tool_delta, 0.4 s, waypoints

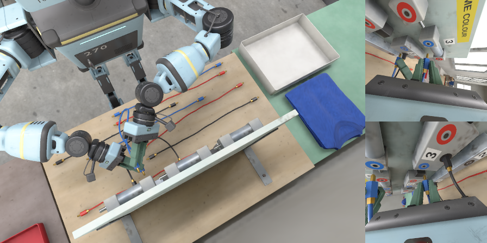R -129 786 82, 85 43 -31, -51 82 -26, 15. L -120 683 90, -19 44 -88, -50 -81 -30, 15. Base. Camera 1853, 3 95 30, 100 -3 0

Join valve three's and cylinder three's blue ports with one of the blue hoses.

R519503509500499500485 L520495510499500501485 B500500500
